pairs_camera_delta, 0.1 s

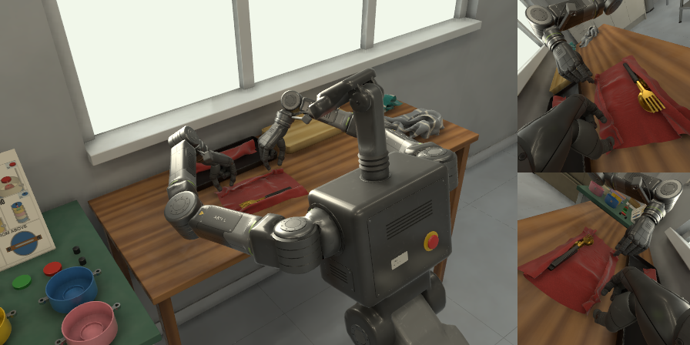R 52 -27 1677, 10 87 49, -84 33 -42, 17, tips 15 25 124, 15 69 125, 6 44 74, -10 40 66, -21 39 60. L -108 41 1593, 11 86 49, -81 37 -46, 16, tips 15 -25 124, 15 -68 126, 6 -44 74, -10 -40 66, -22 -39 60. Base. Camera 937, -6 -83 -55

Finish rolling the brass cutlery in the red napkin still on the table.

R: position x=+4 y=-14 z=-16 rotation rx=+1.6 ry=+0.3 rz=+1.2 grip=+2 thumb thumb_x=+0 thumb_y=-1 thumb_z=+0 index index_x=+0 index_y=+1 index_z=+0 middle middle_x=+0 middle_y=+0 middle_z=+0 ring ring_x=+0 ring_y=+0 ring_z=+0 little little_x=+1 little_y=+0 little_z=+0 | L: position x=+0 y=-13 z=-17 rotation rx=+1.5 ry=-1.7 rz=+0.5 grip=+2 thumb thumb_x=+0 thumb_y=+1 thumb_z=+0 index index_x=-1 index_y=-2 index_z=-1 middle middle_x=+0 middle_y=+0 middle_z=+0 ring ring_x=+0 ring_y=+0 ring_z=+0 little little_x=+0 little_y=+0 little_z=+0 | base forward=+0 left=+0 turn_left=+0.0
